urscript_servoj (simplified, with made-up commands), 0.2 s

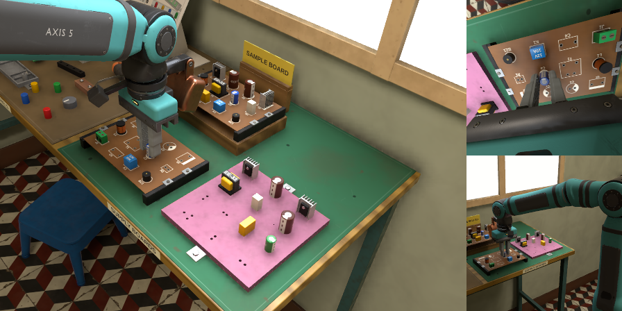R joints -16 -3 115 0 68 14, 581 149 33, 0 0 -100, -3 100 0, 18. Camera 219 -410 561, 56 53 -63, 73 -68 7
servoj([-0.2798, -0.0522, 2.0108, -0.0006, 1.1798, 0.2511])
rq_move(212)

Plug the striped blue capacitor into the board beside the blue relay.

servoj([-0.2793, -0.0516, 2.0122, -0.0012, 1.1788, 0.2508])
rq_move(193)
